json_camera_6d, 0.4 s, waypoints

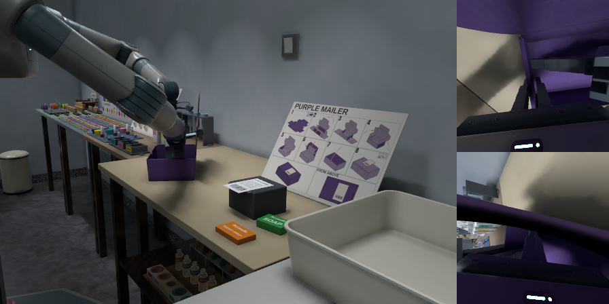R -186 36 1506, -1 45 90, 7 89 -44, 0. L -235 16 1516, -1 97 23, 6 23 -97, 18. Base. Camera 386, 0 -98 -22
{"right": {"position": [-0.186, 0.036, 1.506], "rotation": [0.998, -0.055, 0.040, 0.067, 0.894, -0.443], "gripper": 0.000}, "left": {"position": [-0.235, 0.016, 1.516], "rotation": [0.998, -0.006, 0.059, 0.059, 0.228, -0.972], "gripper": 0.018}, "base": [0.000, 0.000, 0.000]}

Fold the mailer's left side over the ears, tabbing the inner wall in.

{"right": {"position": [-0.187, 0.045, 1.510], "rotation": [0.998, -0.057, 0.037, 0.068, 0.887, -0.457], "gripper": 0.000}, "left": {"position": [-0.235, -0.016, 1.509], "rotation": [0.998, -0.007, 0.059, 0.059, 0.228, -0.972], "gripper": 0.018}, "base": [0.000, 0.000, 0.000]}
